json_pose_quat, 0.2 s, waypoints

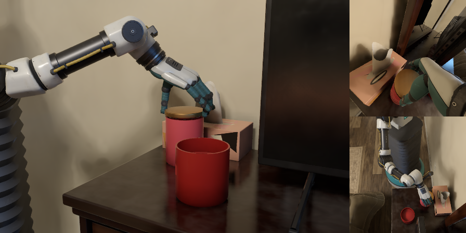R 604 -334 137, 19 24 -95, 87 -48 5, 96, tips 5 -9 122, 22 109 123, 3 97 126, -14 95 123, -30 109 99. Camera 359 -1141 308, 25 94 -22, 97 -26 0
{"arm": {"position": [0.604, -0.334, 0.137], "rotation": [0.054, -0.848, -0.506, -0.145], "gripper": 0.096, "thumb": [0.005, -0.009, 0.122], "index": [0.022, 0.109, 0.123], "middle": [0.003, 0.097, 0.126], "ring": [-0.014, 0.095, 0.123], "little": [-0.030, 0.109, 0.099]}}

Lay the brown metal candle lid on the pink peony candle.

{"arm": {"position": [0.604, -0.334, 0.135], "gripper": 0.082, "thumb": [-0.001, 0.006, 0.122], "index": [0.022, 0.112, 0.121], "middle": [0.004, 0.082, 0.125], "ring": [-0.012, 0.080, 0.123]}}
